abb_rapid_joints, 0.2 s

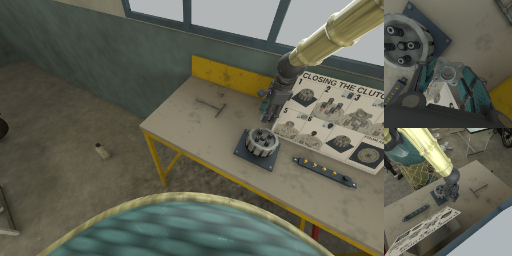R joints 144 12 7 114 -26 -33 109, 678 -238 119, 1 0 -100, 100 3 1, 59. Torso joints 645. Base. Camera 126 11 638, 63 10 -77, 15 -99 0
MoveAbsJ [144.2,11.6,6.7,114.1,-25.7,-32.7,108.9], vmax, fine, tool0;
g_MoveTo 58.9;
Set_torso [644.7];
Set_base [0.0,0.0,0.0];

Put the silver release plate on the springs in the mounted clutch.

MoveAbsJ [149.4,9.3,4.8,120.4,-21.3,-31.1,115.6], vmax, fine, tool0;
g_MoveTo 48.1;
Set_base [0.1,0.0,0.0];
